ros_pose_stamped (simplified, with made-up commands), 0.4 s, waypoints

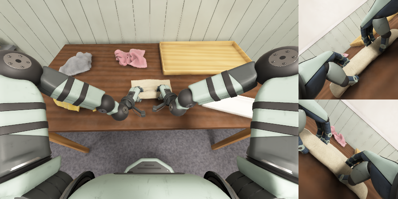R 510 -54 27, 40 25 -88, 90 6 42, 29, tips 13 17 105, 18 58 106, 4 58 105, -11 55 103. L 499 47 28, 45 -28 -84, -86 12 -50, 32, tips 13 -15 104, 18 -62 105, 4 -58 105, -11 -55 102. Base. Head 0 55. Camera 126 0 524, 57 0 -82, 0 -100 0
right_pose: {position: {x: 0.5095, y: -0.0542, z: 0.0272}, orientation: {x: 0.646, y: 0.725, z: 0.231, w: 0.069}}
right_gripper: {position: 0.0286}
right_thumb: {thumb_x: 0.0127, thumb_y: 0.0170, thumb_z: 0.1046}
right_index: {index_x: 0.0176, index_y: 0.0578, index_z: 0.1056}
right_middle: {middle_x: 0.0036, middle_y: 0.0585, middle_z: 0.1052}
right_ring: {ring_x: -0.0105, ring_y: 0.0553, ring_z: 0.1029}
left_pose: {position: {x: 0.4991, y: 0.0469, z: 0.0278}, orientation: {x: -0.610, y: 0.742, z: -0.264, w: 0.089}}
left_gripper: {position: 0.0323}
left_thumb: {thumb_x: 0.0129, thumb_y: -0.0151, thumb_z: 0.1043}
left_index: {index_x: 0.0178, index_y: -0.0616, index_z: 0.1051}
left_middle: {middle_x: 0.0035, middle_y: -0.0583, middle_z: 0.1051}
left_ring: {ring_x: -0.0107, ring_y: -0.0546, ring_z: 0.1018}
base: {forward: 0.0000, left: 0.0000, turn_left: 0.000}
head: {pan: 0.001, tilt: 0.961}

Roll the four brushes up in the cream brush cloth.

right_pose: {position: {x: 0.5112, y: -0.0534, z: 0.0292}, orientation: {x: 0.652, y: 0.727, z: 0.211, w: 0.047}}
right_gripper: {position: 0.0171}
right_thumb: {thumb_x: 0.0127, thumb_y: 0.0259, thumb_z: 0.1036}
right_index: {index_x: 0.0176, index_y: 0.0537, index_z: 0.1046}
right_middle: {middle_x: 0.0036, middle_y: 0.0575, middle_z: 0.1052}
right_ring: {ring_x: -0.0108, ring_y: 0.0535, ring_z: 0.1017}
left_pose: {position: {x: 0.5003, y: 0.0459, z: 0.0306}, orientation: {x: -0.619, y: 0.744, z: -0.244, w: 0.064}}
left_gripper: {position: 0.0234}
left_thumb: {thumb_x: 0.0129, thumb_y: -0.0211, thumb_z: 0.1036}
left_index: {index_x: 0.0177, index_y: -0.0574, index_z: 0.1046}
left_middle: {middle_x: 0.0035, middle_y: -0.0574, middle_z: 0.1043}
left_ring: {ring_x: -0.0107, ring_y: -0.0552, ring_z: 0.1017}
base: {forward: 0.0005, left: 0.0000, turn_left: 0.000}
